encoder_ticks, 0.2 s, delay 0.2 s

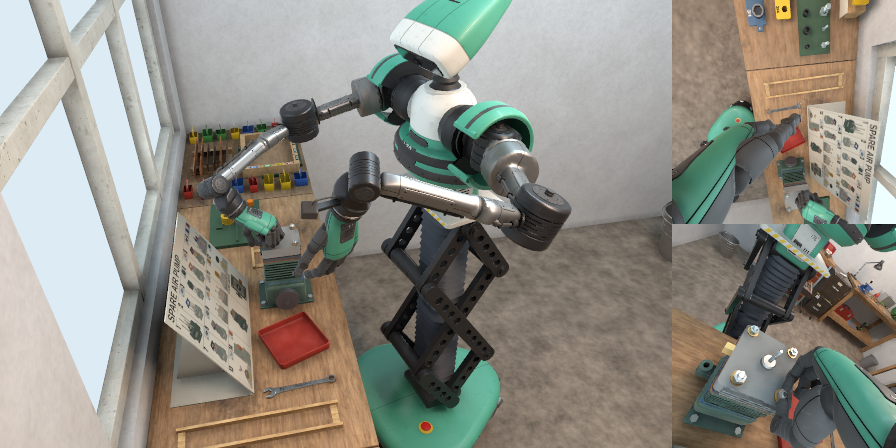R joints 81 10 -90 44 116 -102 -121, 487 -58 191, -1 0 -100, -91 41 1, 3, tips 17 33 106, 18 59 108, 7 44 74, -10 40 66, -21 39 60. L joints 95 71 -71 90 -69 91 -49, 501 302 450, 32 -85 -41, 8 -41 91, 10, tips 69 -88 87, 29 -109 120, 5 -116 127, -18 -110 121, -41 -93 104. Torso joints 380. Base. Camera 769 1110 1057, -32 -77 -56, -91 40 -4
2974,2164,1022,2545,3372,890,672,3,17,33,106,18,59,108,7,44,74,-10,40,66,-21,39,60,3125,2859,1237,3067,1263,3083,1490,10,69,-88,87,29,-109,120,5,-116,127,-18,-110,121,-41,-93,104,380,0,0,2048

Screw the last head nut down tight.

2954,2303,1049,2727,3405,1072,958,0,20,51,96,22,40,96,7,44,71,-10,40,63,-20,39,56,3124,2860,1237,3069,1263,3082,1491,10,68,-87,87,29,-110,120,5,-117,127,-18,-110,121,-41,-93,105,381,0,0,2048
